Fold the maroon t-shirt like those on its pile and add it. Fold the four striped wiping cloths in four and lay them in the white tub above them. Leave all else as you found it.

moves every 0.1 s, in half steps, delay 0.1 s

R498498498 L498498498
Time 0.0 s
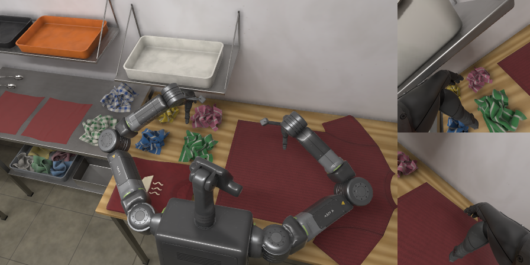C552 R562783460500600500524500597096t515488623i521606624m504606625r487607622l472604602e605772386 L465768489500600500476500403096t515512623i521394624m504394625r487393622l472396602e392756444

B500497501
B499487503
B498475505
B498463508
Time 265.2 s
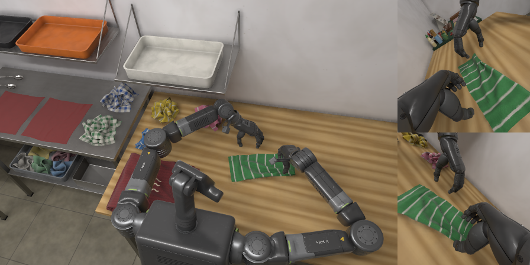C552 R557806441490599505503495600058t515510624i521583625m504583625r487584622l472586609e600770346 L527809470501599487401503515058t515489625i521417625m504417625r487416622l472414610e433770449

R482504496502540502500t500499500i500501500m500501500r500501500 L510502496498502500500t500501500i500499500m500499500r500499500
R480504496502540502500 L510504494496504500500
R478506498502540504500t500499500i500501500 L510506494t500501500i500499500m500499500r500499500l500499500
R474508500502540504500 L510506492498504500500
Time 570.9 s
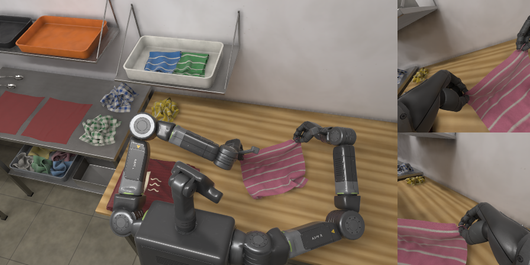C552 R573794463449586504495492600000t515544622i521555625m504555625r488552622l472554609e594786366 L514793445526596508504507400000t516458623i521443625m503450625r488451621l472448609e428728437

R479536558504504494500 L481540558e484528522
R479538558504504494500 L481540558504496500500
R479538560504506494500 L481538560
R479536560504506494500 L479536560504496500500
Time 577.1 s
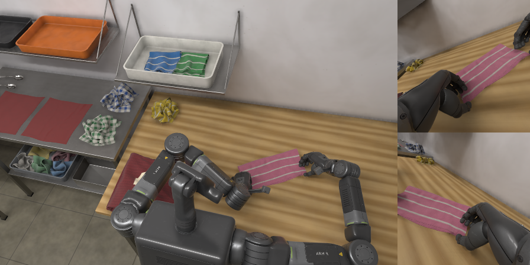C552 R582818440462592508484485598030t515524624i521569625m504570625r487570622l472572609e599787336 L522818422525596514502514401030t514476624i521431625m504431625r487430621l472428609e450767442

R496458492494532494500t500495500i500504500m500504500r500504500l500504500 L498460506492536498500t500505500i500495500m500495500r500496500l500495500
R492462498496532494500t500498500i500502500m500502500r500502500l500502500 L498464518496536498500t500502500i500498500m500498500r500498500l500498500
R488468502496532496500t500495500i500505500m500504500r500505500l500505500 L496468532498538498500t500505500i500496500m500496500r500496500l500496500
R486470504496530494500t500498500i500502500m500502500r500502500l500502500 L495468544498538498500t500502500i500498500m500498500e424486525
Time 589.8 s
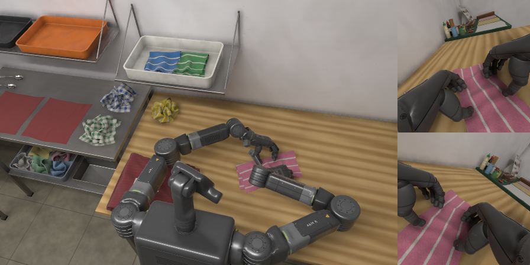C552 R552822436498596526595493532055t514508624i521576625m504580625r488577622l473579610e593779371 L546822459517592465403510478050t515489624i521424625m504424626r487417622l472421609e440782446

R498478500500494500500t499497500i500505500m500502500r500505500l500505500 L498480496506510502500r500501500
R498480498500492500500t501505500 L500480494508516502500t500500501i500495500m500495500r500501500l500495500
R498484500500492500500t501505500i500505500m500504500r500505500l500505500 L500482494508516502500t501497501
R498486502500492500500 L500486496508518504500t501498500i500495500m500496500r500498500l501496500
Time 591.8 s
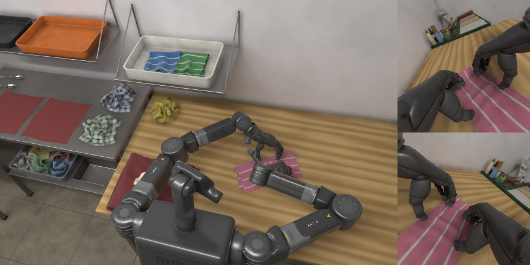C552 R550819436496597525592494539054t515514624i521582626m504583625r488580622l473583610e594776371 L546817457505596474400506503064t515493624i522414625m504413625r487413622l472411609e448777443

R492506498500506498500t500504500i500495500m500495500l500497500
R494506498500506498500i500495500m500495500r500495500
R496508498500506498500t500504500i500495500m500495500r500496500l500497500
R496508498500504498500t500504500i500495500m500495500l500497500
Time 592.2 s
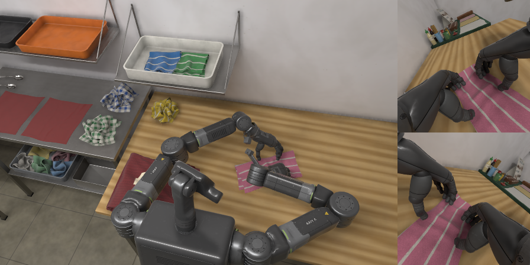C552 R549821436498597525593493535045t515517624i521577626m504577625r488576622l472579610e592777373 L546817457505596474400506503064t515493624i522414625m504413625r487413622l472411609e448777443

R496508498t500505499m500498499l500496500
R496508500t499500500i500499500m500499500l500501500
R498510500t500503500i500497500m500499500l500499500
R498508498t500503499m500498500
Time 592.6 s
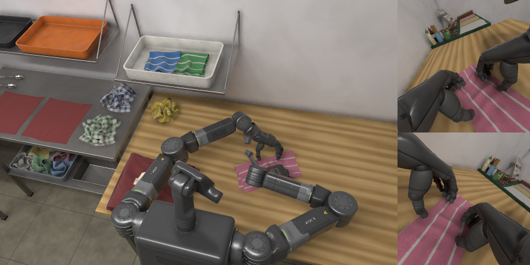C552 R549823436499597526594492534038t515521624i521573626m504574625r488574622l472578610e592778374 L546817457505596474400506503064t515493624i522414625m504413625r487413622l472411609e448777443

R496506496t500501500i500499500m500499500r500501500l500499500
R494506498498500502500t500496500i500505500m500503500r500503500l500503500
R492504498t499492501i500507500m500505500r500505500l500505500
R490504496t499492501i500505500m500503500r500503500l500503500
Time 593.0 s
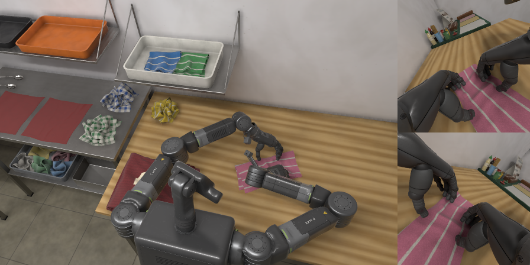C552 R548823436498597525594493534039t516521624i521576626m504576625r488576622l472579610e592779374 L546817457505596474400506503064t515493624i522414625m504413625r487413622l472411609e448777443

R490504496500500502500t499488501i500506500m500507501r500507500l500505499
R490504496t499489501i500503500m500505501r499504500l500502500
R490504496498500502500t499484500i500506500m500509500r499509500l500505500
R488506496t499487500i500501500m500505500r499504500l500501500
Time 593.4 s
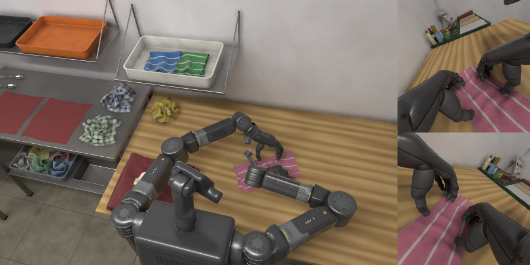C552 R547823436497597525594494534049t516517624i521581626m504581625r487582622l472584609e592779375 L546817457505596473400506503064t515493624i522414625m504413625r487413622l472411609e448777443

R490506496t499481499i500506500m500510500r500509500l501503500
R490504496t498485500i500502500m500505501r500504500l500502500
R490504494498500502500t498480499i500507500m500511500r500507500l501505500
R488506494i500504500r500501500l500504499
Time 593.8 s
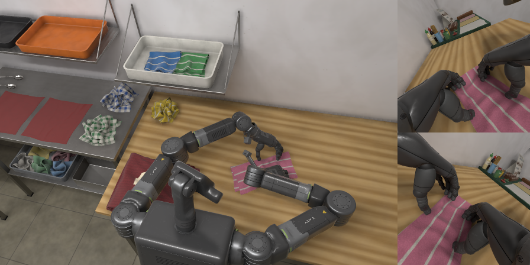C552 R546823435496597524594495534067t516505625i521586626m504588625r487590622l472588609e591779376 L546817457505596474400506503064t515493624i522414625m504413625r487413622l472411609e448777443

R488506494t498484498i500507500m500511500r501503500l500506498e498494504
R488504496t498485497i500506500m500511500r501504500l500506498e498490506
R488504496t498485497i500506500m499511500r500506500l500506498e498492506
R490504496t499486496i500506499m499511499r500507500l500505498e498498506
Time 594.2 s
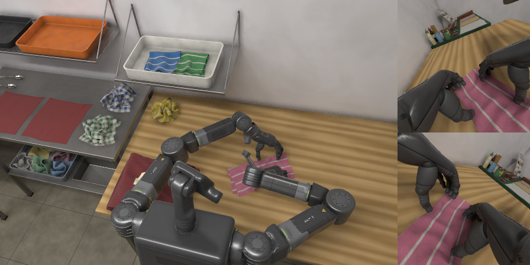C552 R544823435496597524594496534091t514490623i521594626m504598625r488595622l473595607e590778377 L546817457505596473400506503064t515493624i522414625m504413625r487413622l472411609e448777443

R492504496t500493498m499509499r500506500e500494504
R494502496t500498500i500502500l500502499e500492502
R494502498500500502500t500502501m499503500
R496498498t500505502i500498501m500503501
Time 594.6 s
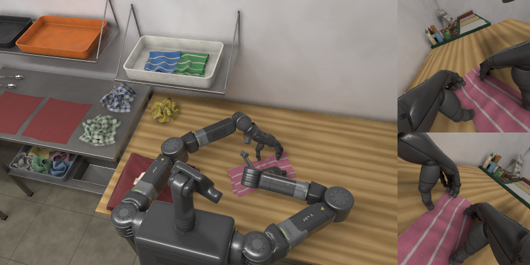C552 R543823434496597524594496534096t514485622i521598625m504606624r488600622l473598606e590776378 L546817457505596474400506503064t515493624i522414625m504413625r487413622l472411609e448777443

R498490498t501513503i500495500m500496501r500494500l500497501e502488498
R498482498t501521504i500492500m500492501e504478498
R498480498500498500500t501527504i500490501m500490501e502474498
R498482498t501524502i500490501m500492501r500497500l499501500e502480496
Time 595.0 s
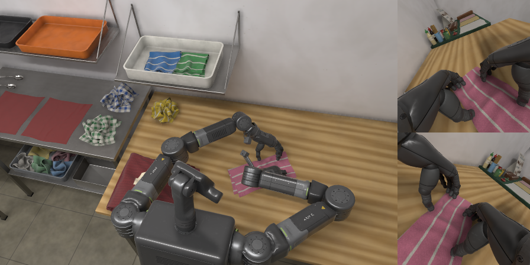C552 R543821434495597524594496534075t515504626i521590626m504599625r488594622l473592608e590773378 L546817457505596473400506503064t515493624i522414625m504413625r487413622l472411609e448777443

R500484500502496500500t501517499i500491500m500493500r500496500l499501500e504486492
R502486502t500487498i500505499m500498500r500498500l499502499
R504488502502496500500t499482498
R506488504t499485499i500507500m500499500
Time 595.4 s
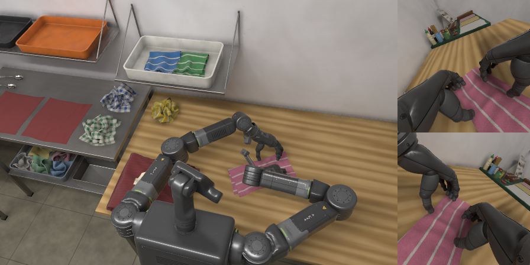C552 R544819434494597525593496536070t515506626i521589626m504594626r488592622l473591609e591771376 L546817457505596474400506503064t515493624i522414625m504413625r487413622l472411609e448777443

R508490502502496498500t500497499i500501500m500498500r499500500l500502499
R508492504i500496500m500496500r499496500l500499500
R510494504502496498500t500503500i500497500m500495500r500495500
R510494504t500504500i500497500r500496500l499500500
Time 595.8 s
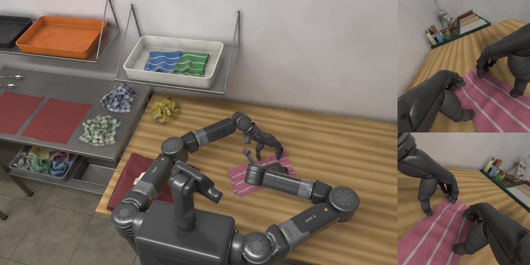C552 R546818435495597525592495538071t515503625i521588626m504590626r487589622l474587610e592770374 L546817457505596474400506503064t515493624i522414625m504413625r487413622l472411609e448777443

R506496502t500502500i500501500m500500499
Rt500508500i500497500m500499500
Rt500501500i500499500m500498500
Rt500505500i500498500
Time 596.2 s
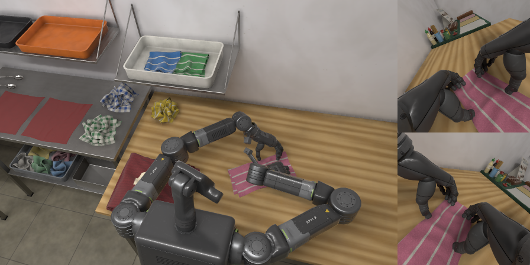C552 R547817436495596526592495539063t515509625i521586626m504588625r487587622l473586610e593770373 L546817457505596474400506503064t515493624i522414625m504413625r487413622l472411609e448777443

R496498498t500498500i500501500l499504499 L496498498
R492498494500498500500 L486498498
R486498490t500497500r500501500 L470498498t500501500i499499500l500499500
R480500488500496500500 L456500497e452498521
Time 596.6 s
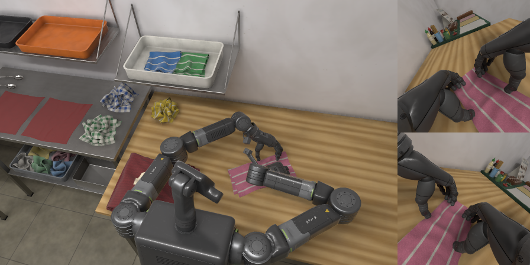C552 R546817435494596526592495540064t515508625i521587626m504587625r487587622l472590609e593770373 L544817457505596474400506503065t515493624i521414625m504413625r487413622l472411609e445777444

R476500486500494500500i500501500m500501500 L448500497i500499500m500499500r500499500e444498523
R478502490500494500500 L454502493500498500500i500499500e452502517
R482506494500494500500 L468506490
R488514502 L486514488
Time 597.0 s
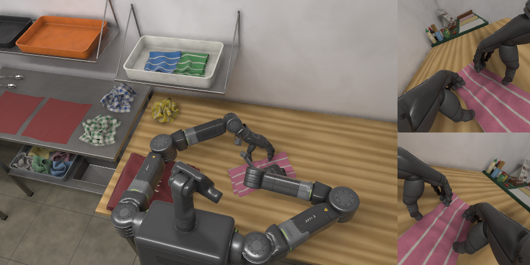C552 R542818433493596526590495543066t515507625i521587626m504588625r487588622l472590609e592771375 L535818456505596474400506502066t515494624i521413626m504412625r487412622l472411609e435777448

R492524506 L496524488
R496524506 L498524492
R498520502 L498518496
R498512500 L498510498
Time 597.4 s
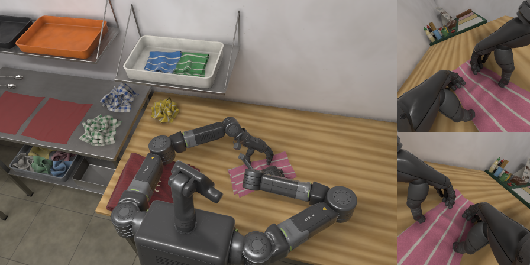C552 R541823434493596526590495544066t515506625i521587626m504588625r487588622l472590609e591773376 L535823455505596474400506502066t515494624i521413626m504412625r487412622l472411609e434780448

Rm500498500r500498500l500499500 L498508498t500498500i500501500m500502500r500502500
Rt500502500m500499500r500495500l500495500 Lt500495500i500502500r500506500l500505500
Rt500510500i500495500m500497500r500494500 Lt501488500i500506500m500503500l500505500
Rt501519498i500491499m500495499l500497500 Lt501480498i500510499m500505499l500504499
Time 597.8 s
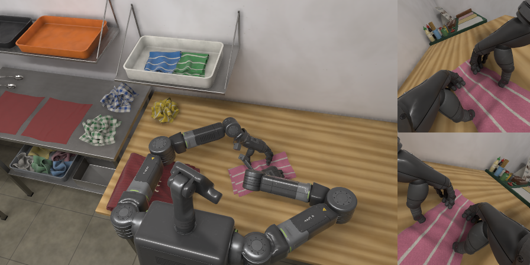C552 R541823434493596526590495544064t515507625i521586626m504587625r488586621l472585609e591773376 L535823455504596474400505502062t515492624i521415626m504414625r487416622l473417611e435780448

R498508500500500498500t501523497i500489499m500494499r500496500l500499500 L498506500500500498500t501476497i500511499m500507499r500504500l499501498
Rt500521497i500489499m500491499r500493500l500495500 Lt500480497i500511499m500508499r500507500l499504498
R498506498500500498500i500491499m500490499r500490501l500491500 Lt500491499m500508500r500510500l500506499
Rt500503500m500491500r500489501l500490500 L494504500500500500500t500500501m500507500r500511500l500508500
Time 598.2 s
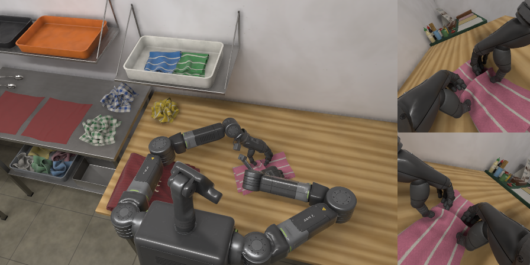C552 R542823435495596526590493544029t516532622i521573625m504578624r488581621l472580609e591774376 L536823455506596474400507502028t516468622i521428624m504422625r488420621l472422609e434781448

Rt500498501i500497500m500493500r499489501l500492500 Lt499503501i500502500m500506500r500510500l500507500
R494504496500500502500t500496501i500500501m500497500r499492500l500496500 L494504500500500500500t499505501i500500501m500503500r500506500l500503500
Rt499493502i500502501m500500501r499495500l501500500 Lt499507501i500499500r500502500l500499500
R496506496500500500500t499490502i500503501r499498500l500503500 L496504500498498500500t499508502i500497501m500499501r499500500l500497500
